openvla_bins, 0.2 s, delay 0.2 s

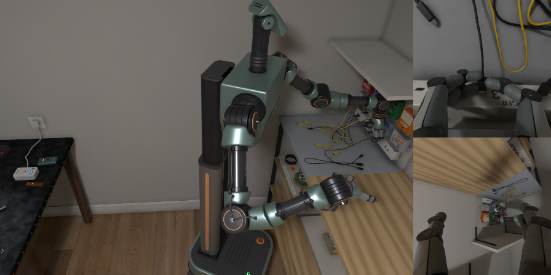R 510 177 1109, 58 11 81, -71 -42 57, 126, tips 0 -75 146, 12 74 147, -12 74 147. L 905 5 1735, 12 79 60, -6 -60 80, 7, tips 0 14 130, 12 -7 131, -12 -13 131. Base. Camera 1096, 0 -80 -60

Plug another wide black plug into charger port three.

128 128 128 128 128 128 255 128 128 128 128 128 128 128 128 128 129 128 128 128 128 128 0 128 128 128 128 128 128 128 128 128 128 128 128
